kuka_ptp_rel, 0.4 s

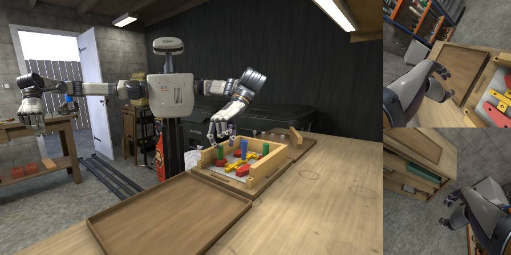R joints 55 95 -48 90 109 -64 -27, 470 -561 202, -1 0 -100, 94 34 -1, 38, tips 15 20 125, 24 73 125, 7 73 125, -10 40 66, -22 39 60. L joints 88 14 -70 31 104 -76 -71, 745 119 178, 15 1 -99, -13 99 -1, 34, tips 15 -22 124, 23 -72 126, 6 -71 125, -10 -40 66, -21 -39 60. Torso joints 685. Base. Camera 1307 -77 384, -96 16 -24, 17 99 -4

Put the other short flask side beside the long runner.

R: PTP_REL {A1 -0.03, A2 -0.10, A3 -0.05, A4 -0.26, A5 0.08, A6 0.00, A7 -0.21}
R: GRIP(38.5)
L: PTP_REL {A1 -3.66, A2 17.88, A3 -1.53, A4 28.38, A5 -6.33, A6 8.07, A7 24.96}
L: GRIP(44.3)
L: SET_thumb({thumb_x -0.1, thumb_y 2.5, thumb_z 0.0})
L: SET_index({index_x 0.0, index_y -2.5, index_z 0.0})
L: SET_middle({middle_x 0.0, middle_y -3.0, middle_z 0.0})
